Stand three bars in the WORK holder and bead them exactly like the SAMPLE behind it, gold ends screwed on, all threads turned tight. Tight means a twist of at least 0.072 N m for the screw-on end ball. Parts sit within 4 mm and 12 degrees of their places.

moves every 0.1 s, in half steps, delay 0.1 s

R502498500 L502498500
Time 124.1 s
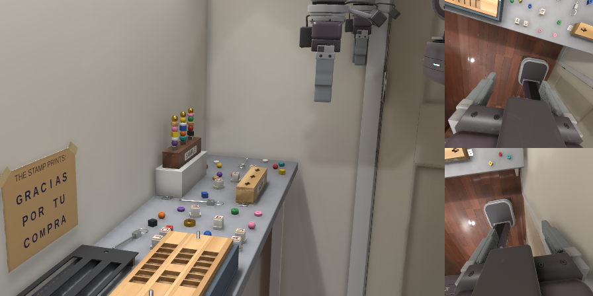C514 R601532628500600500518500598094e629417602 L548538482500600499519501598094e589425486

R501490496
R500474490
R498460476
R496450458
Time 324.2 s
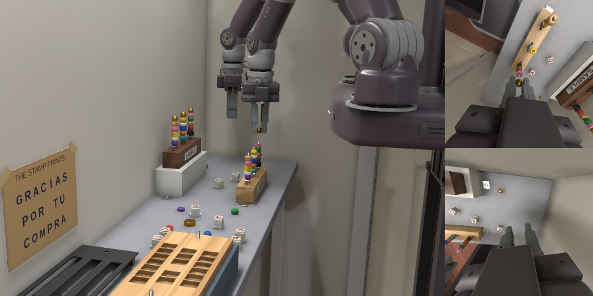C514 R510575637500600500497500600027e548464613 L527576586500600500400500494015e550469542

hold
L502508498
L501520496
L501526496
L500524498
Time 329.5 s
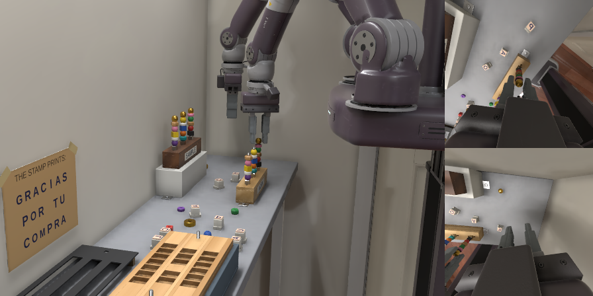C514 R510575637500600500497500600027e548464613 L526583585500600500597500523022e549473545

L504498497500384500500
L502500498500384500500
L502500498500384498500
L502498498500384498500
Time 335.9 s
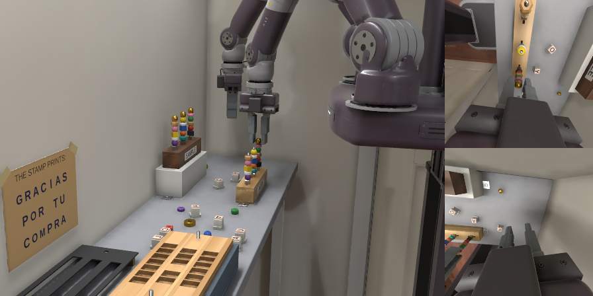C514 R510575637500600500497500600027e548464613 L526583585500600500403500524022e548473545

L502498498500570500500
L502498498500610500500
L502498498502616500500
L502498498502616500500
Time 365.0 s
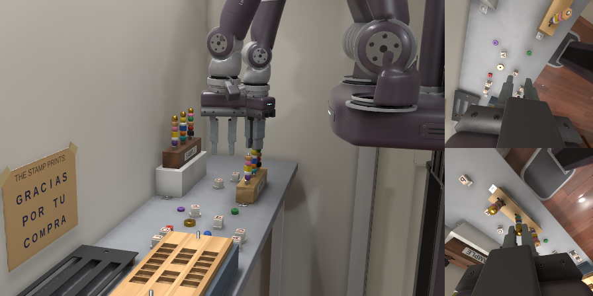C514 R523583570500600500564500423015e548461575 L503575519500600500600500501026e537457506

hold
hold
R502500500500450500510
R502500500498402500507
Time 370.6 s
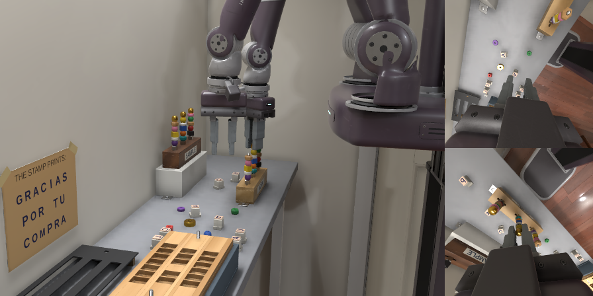C514 R523583570500600500568500427015e548461575 L503575519500600500600500501026e537457506

R502498500500386500500
R502500500498384500500
R502500500498382500500
R502498500500382500500
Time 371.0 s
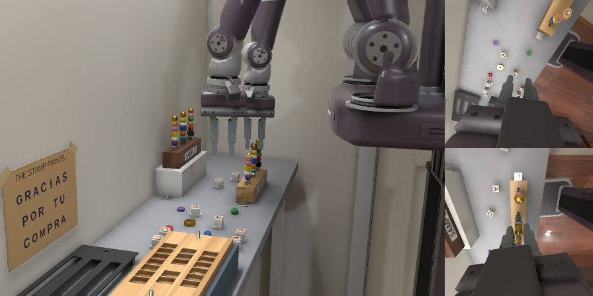C514 R523583570500600499600500505022e548461575 L503575519500600500600500501026e537457506

R502498500500384500500
R502498500498384500500
R502498500498384500500
R502498500500384500500
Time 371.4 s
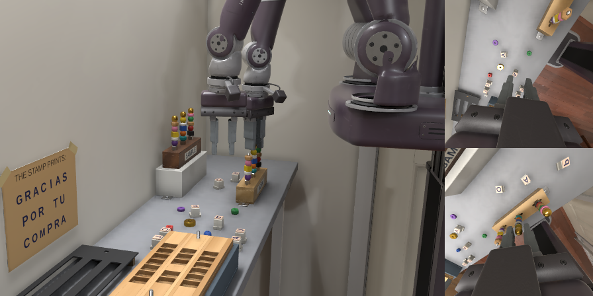C514 R523583570500600499559500581022e548461575 L503575519500600500600500501026e537457506

R502498500500384500500
R502498500500384500500
R502498500500384500500
R502498500500382500500
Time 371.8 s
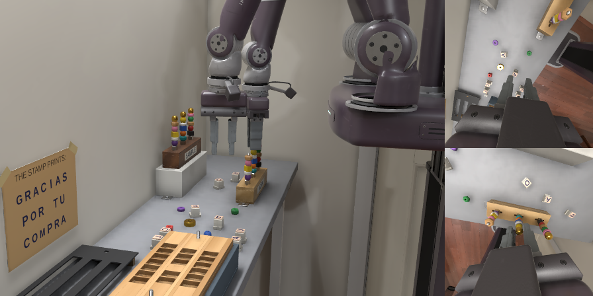C514 R523583570501600500474500597022e548461575 L503575519500600500600500501026e537457506

R502500500500384500500
R502500500500384500500
R502498502500384500500
R502498502498384500500
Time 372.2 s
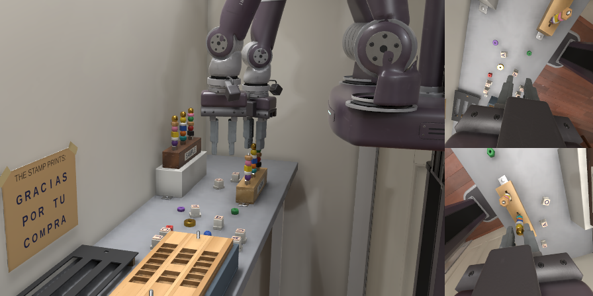C514 R523583570500600501409500541022e548461574 L503575519500600500600500501026e537457506

R502498500498384500500
R502498500500384500500
R502498500500384500500
R502500500500382500500
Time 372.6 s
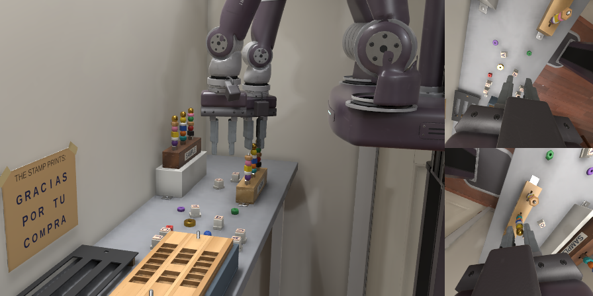C514 R523583570500600500416500445022e548461574 L503575519500600500600500501026e537457506

R502500500500382500500
R502498500500400500489
R502498500500484500500
R502498500500572500500
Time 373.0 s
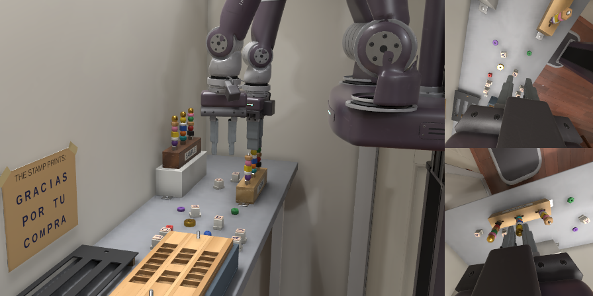C514 R523583570500600501465501406015e548461574 L503575519500600500600500501026e537457506

R502498500500610502500
R502498500500616502500
R502498500500616500500
R502498502500616500500
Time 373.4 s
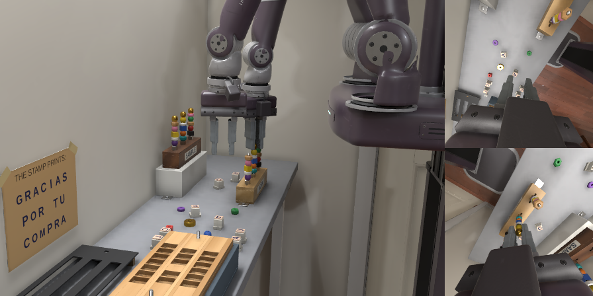C514 R523583570500600500404500471015e548461574 L503575519500600500600500501026e537457506

R502498502502616500500
R502500500502616500500
R502500500500618500500
R502498500500618500500
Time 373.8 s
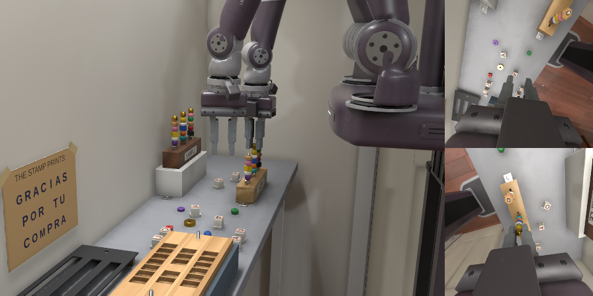C514 R523583570500600501411500547015e548461574 L503575519500600500600500501026e537457506

R502498500500616500500
R502498500500616500500
R502498500500616500500
R502500500502616500500
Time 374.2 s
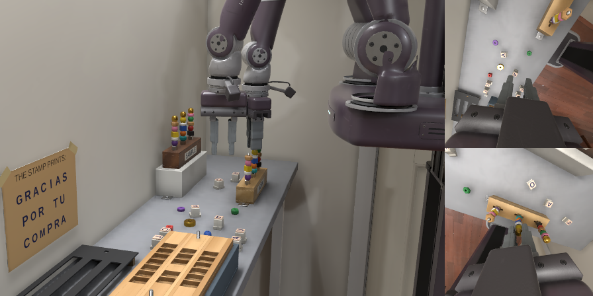C514 R523583570501600500481501598015e548461575 L503575519500600500600500501026e537457506

R502500500502616500500
R502498500500616502500
R502498500500618502500
R502498500500618500500
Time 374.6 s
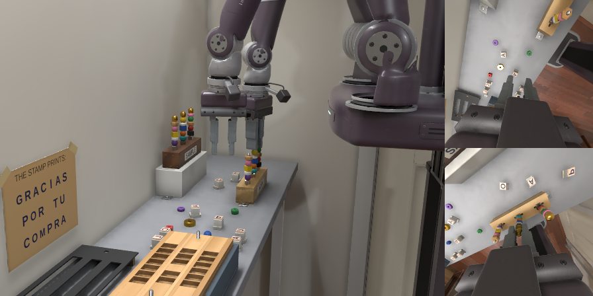C514 R523583570500600499564500577015e548461575 L503575519500600500600500501026e537457506

R502498500500616500500
R502500502500616500500
R502500502502616500500
R502498500502616500500
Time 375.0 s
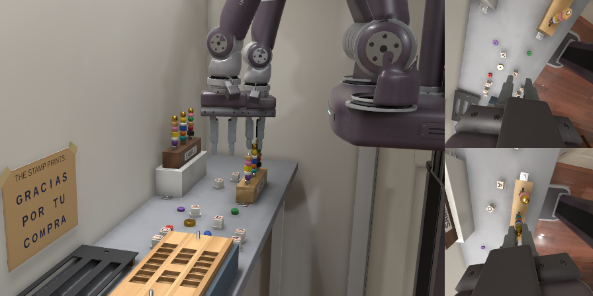C514 R523583570500600499600500498015e548461575 L503575519500600500600500501026e537457506

R502498500500616500500
R502498500500608500500
R502498500500568500500
hold
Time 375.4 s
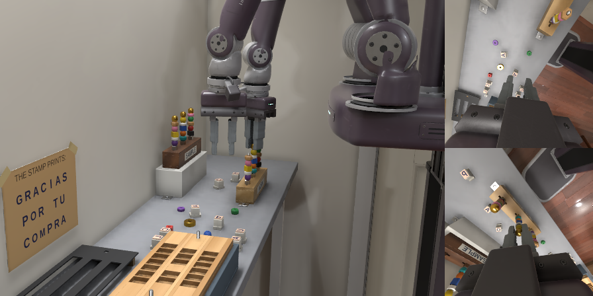C514 R523583570500600499567500426015e548460575 L503575519500600500600500501026e537457506

hold
hold
R502500500500452502510
R502500500500402502507
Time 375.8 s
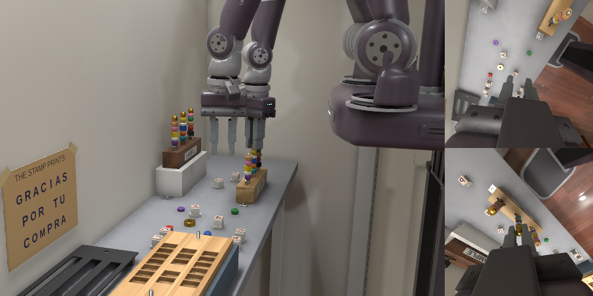C514 R523583570500600499568500426015e548460575 L503575519500600500600500501026e537457506

R502498500500384500500
R502498500500384500500
R502498500500384502500
R502498500500384500500
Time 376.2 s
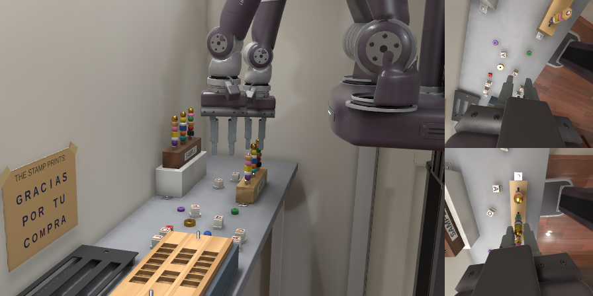C514 R523583570499600499599501516022e548460575 L503575519500600500600500501026e537457506

R502498500500382500500
R500498500500382500500
R502498500500384500500
R502500500500384500500
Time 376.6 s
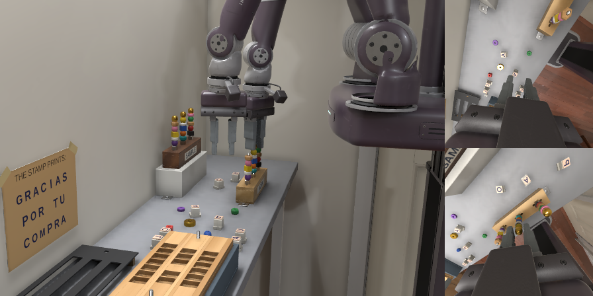C514 R523583570499600499559501581022e548461575 L503575519500600500600500501026e537457506

R502500500500384500500
R502498502500384500500
R502498502500384500500
R504498499500384500500
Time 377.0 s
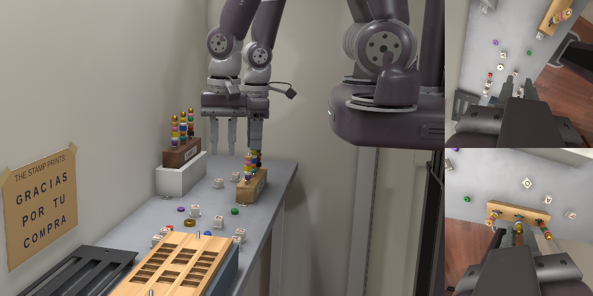C514 R523583570500600499474501597022e548461575 L503575519500600500600500501026e537457506

R504498499500384500500
R502500500500384500500
R500500500500384500500
R502498500500382500500
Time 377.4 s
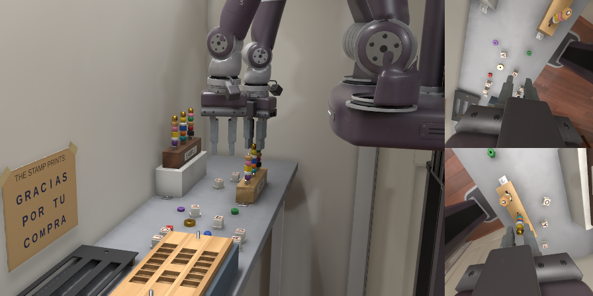C514 R523583570501600500409501541022e548461575 L503575519500600500600500501026e537457506

R502498500500384500500
R502498500500384500500
R502498500498384500500
R502498502498384500500
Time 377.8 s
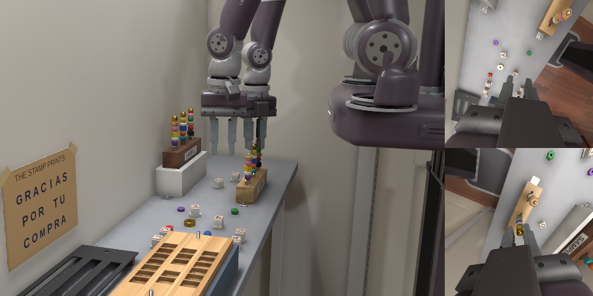C514 R523583570501600500411501454022e548461574 L503575519500600500600500501026e537457506

R500500502500384500500
R502500500500400500489
R502498500500482500500
R502498500500570502500
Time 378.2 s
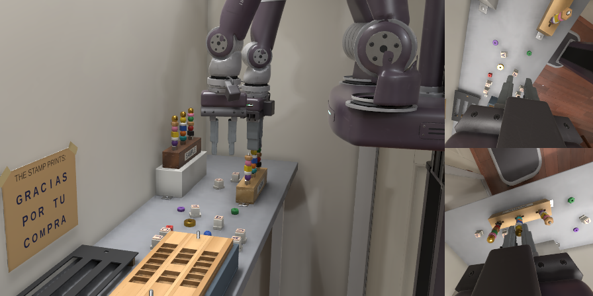C514 R523583570501600501465501406015e548461574 L503575519500600500600500501026e537457506

R502498500500610502500
R502498500500616500500
R502498500500616500500
R502498500502616500500
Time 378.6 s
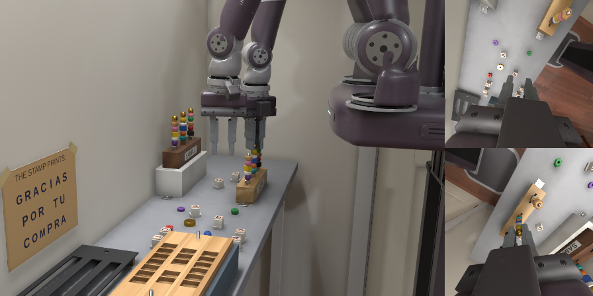C514 R523583570500600500408500461015e548461575 L503575519500600500600500501026e537457506

R502498500502616500500
R502498500500616500500
R502498500500618500500
R502498500500618500500
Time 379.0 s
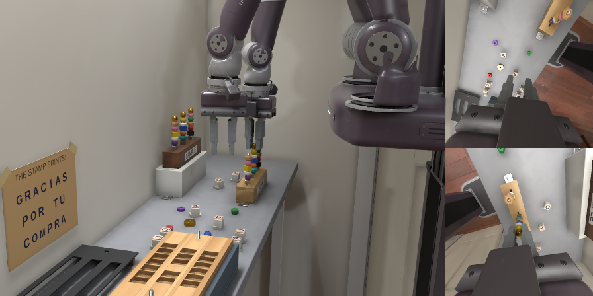C514 R523583570500600500412500547015e548461575 L503575519500600500600500501026e537457506

R502500500500616500500
R502500500500616500500
R502498500500616500500
R502498502500616500500
